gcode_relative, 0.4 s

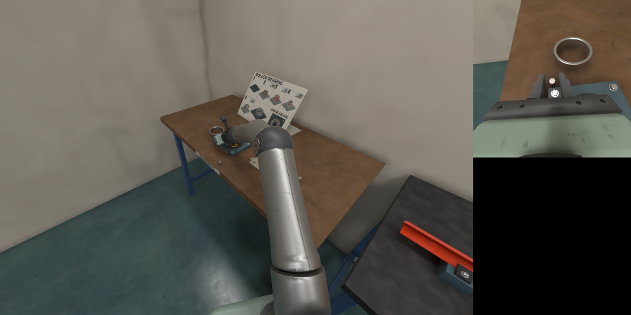R 850 100 29, 73 39 -56, 47 -88 0, 28. Base. Head -10 40. Camera 16 135 591, 75 -13 -64, -18 -98 0

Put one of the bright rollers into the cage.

G91 G1 X0.2 Y-0.2 Z1.1 A0.1 B0.4 C0.1 S0.2
